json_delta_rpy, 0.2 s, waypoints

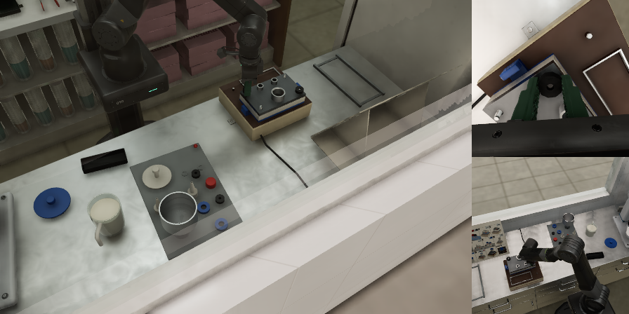R 447 295 130, 0 0 -100, -87 50 0, 26. Base. Camera 1285 -295 1099, -50 34 -80, 52 85 3

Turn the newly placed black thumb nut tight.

{"arm": {"position": {"x": -0.1, "y": -0.8, "z": -0.3}, "rotation": {"roll": -0.1, "pitch": 0.1, "yaw": -1.4}, "grip": 0.00}, "base": {"forward": -0.1, "left": -0.1, "turn_left": 0.0}}
